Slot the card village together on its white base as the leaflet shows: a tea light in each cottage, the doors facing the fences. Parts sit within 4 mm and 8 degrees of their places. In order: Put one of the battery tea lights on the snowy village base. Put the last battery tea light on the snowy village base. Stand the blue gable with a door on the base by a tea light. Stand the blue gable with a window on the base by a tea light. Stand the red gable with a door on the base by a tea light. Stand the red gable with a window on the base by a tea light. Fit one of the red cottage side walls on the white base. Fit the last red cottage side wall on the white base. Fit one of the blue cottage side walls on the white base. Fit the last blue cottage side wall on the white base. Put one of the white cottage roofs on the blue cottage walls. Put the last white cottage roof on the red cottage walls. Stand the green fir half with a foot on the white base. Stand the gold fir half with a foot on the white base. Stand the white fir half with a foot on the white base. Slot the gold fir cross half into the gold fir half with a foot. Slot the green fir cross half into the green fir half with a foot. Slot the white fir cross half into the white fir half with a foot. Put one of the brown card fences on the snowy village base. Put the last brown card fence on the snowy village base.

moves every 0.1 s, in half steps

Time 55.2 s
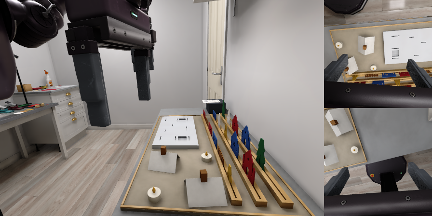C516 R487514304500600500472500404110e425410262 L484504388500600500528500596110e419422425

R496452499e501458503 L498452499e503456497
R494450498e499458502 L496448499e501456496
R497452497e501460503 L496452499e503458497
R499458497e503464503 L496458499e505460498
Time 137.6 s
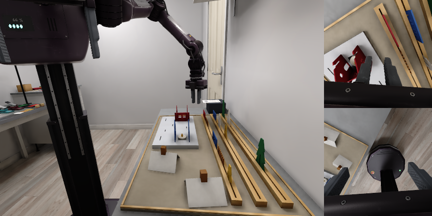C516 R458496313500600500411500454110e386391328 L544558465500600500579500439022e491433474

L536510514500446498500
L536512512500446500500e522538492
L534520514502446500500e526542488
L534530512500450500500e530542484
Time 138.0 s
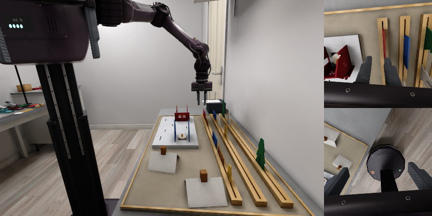C516 R458496313500600500411500454110e386391328 L552562468500600500597500477022e495440472

L524538508500468500500
L514538504500484500500
L504522502
L500504502
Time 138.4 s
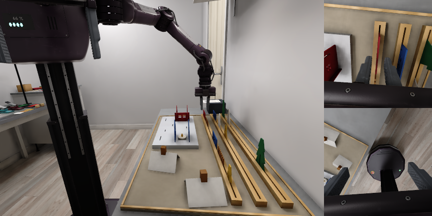C516 R458497313500600500411500454110e387390328 L555569469499600500599501489022e500446469

hold
hold
hold
hold
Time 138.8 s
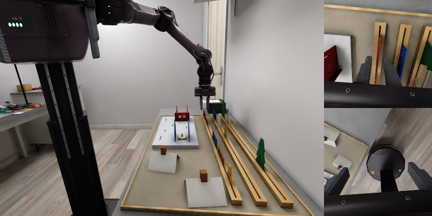C516 R458496313500600500411500454110e387390328 L555569469500600500599500488022e500446468

L498510500502500498500
L496522502
L496524502
L498520502
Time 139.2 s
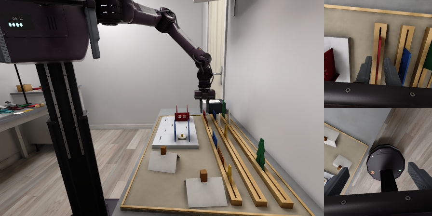C516 R458496313500600500411500454110e387390328 L555574469500600501599500488022e502448467

L498514502
L496510502
hold
L498498500
L498498500500500500478
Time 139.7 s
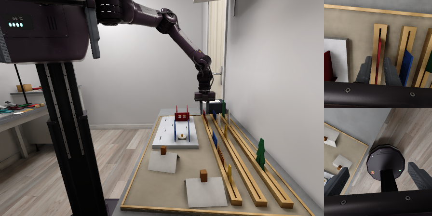C516 R458496313500600500411500454110e387390328 L555576470500600501599500488022e503449466

hold
hold
L496496500
hold
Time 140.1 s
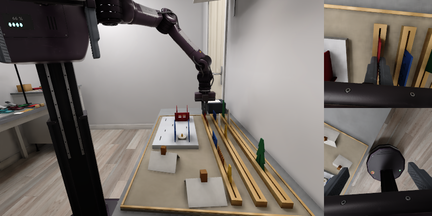C516 R458496313500600500411500454110e387390328 L555576470500600501599500488002e504450466

hold
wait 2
L498498500500500500520
hold
hold
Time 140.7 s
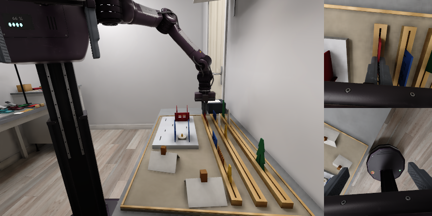C516 R458496313500600500411500454110e387390328 L555576470500600501599500488007e504450465

hold
hold
hold
L496492502
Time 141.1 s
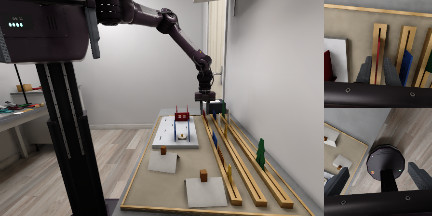C516 R458496313500600500411500454110e387390328 L555576469500600501599500488022e504450465

L496480502
L496472500
L496472500
L496476500
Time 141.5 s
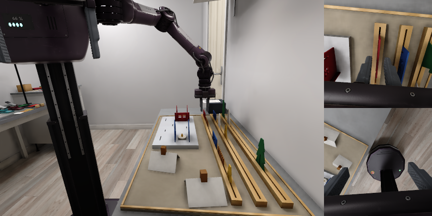C516 R458496313500600500411500454110e387390328 L555571470500600501599500488022e502447468

L496480502
L498486500
hold
L498498500
hold
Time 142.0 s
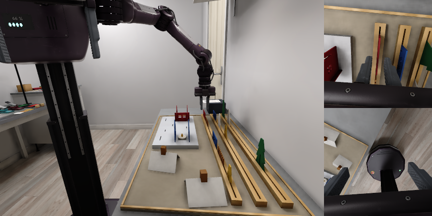C516 R458496313500600500411500454110e387390328 L555569470500600501599500488022e501446468

hold
L496510500
L496522500498500498500
L498524502
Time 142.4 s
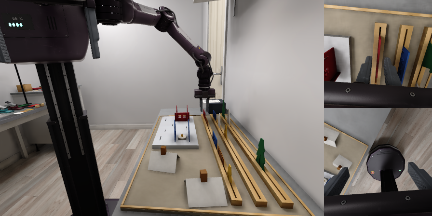C516 R458496313500600500411500454110e387390328 L555572470501600500599499488022e501447468

L498522502
L498516500
L496510500
hold
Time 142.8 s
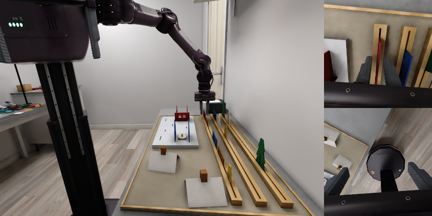C516 R458496313500600500411500454110e387390328 L555576470501600500599499488022e503449466

hold
L498496500500500500478
hold
hold
hold
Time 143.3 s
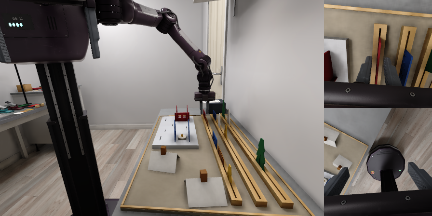C516 R458496313500600500411500454110e387390328 L555576470500600500599500488022e504449466

hold
hold
hold
hold
